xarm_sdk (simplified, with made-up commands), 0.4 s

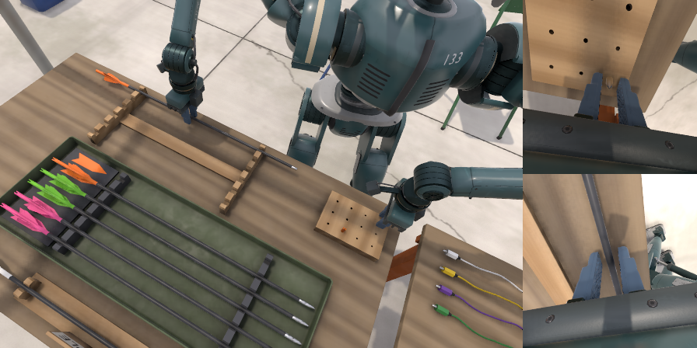R 118 -512 832, 0 1 -100, -95 31 0, 22. L 340 62 848, 0 0 -100, -95 30 0, 20. Base. Camera 664 -260 1517, -50 -1 -87, -17 98 9
right.set_servo_cartesian([118.4, -512.4, 832.5, 179.9, 0.3, -107.9])
right.set_gripper_position(170)
left.set_servo_cartesian([339.6, 62.5, 847.9, -179.8, 0.1, -107.6])
left.set_gripper_position(155)
base.move(0.0, 0.0, 0.0)

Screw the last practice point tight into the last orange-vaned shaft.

right.set_servo_cartesian([118.0, -512.7, 826.3, 179.9, 0.2, -107.9])
left.set_servo_cartesian([339.4, 62.5, 840.7, -179.8, 0.1, -107.6])
base.move(0.1, 0.1, 0.0)
